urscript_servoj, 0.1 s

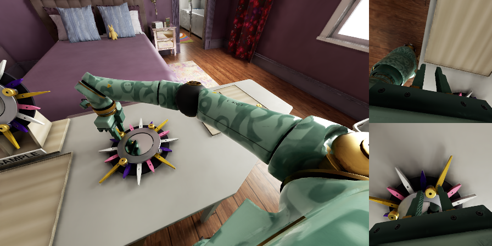R joints 95 5 -78 56 -143 112 140, 644 -43 50, 1 0 -100, 79 -61 1, 35. L joints 99 67 -67 132 145 -130 7, 414 277 163, -1 0 -100, 96 -27 -1, 24. Torso joints 171. Base. Head -37 46. Camera 210 -48 468, 55 -42 -72, -60 -80 0
servoj([1.6620, 0.0931, -1.3590, 0.9777, -2.4959, 1.9629, 2.4418]) # right
rq_move(174) # right
servoj([1.7200, 1.1644, -1.1765, 2.2977, 2.5354, -2.2746, 0.1223]) # left
rq_move(199) # left
set_torso([0.171])
set_base([0.000, 0.000, 0.0000])
set_head([-0.6449, 0.8044])

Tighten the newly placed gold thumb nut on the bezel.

servoj([1.7030, 0.0909, -1.4403, 0.9616, -2.3928, 1.9124, 1.9561]) # right
set_base([0.000, 0.000, -0.0001])
